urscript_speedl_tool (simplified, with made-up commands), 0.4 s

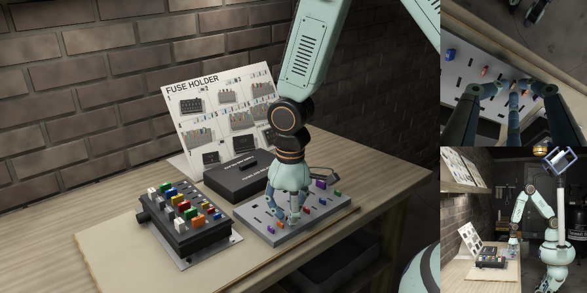R 124 504 646, 0 100 0, -83 0 -56, 19, tips 0 -18 146, 15 9 147, -15 9 146. Base. Camera 555, -3 44 90, 100 6 0

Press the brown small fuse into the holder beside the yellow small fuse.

speedl(in_tool([0.000, 0.000, 0.011, -0.01, -0.01, 0.00]), a=5)
rq_move(223)
set_thumb([0.000, 0.005, 0.000])
set_index([-0.004, -0.003, 0.000])
set_middle([0.004, -0.002, 0.000])
set_base([0.000, 0.000, 0.000])
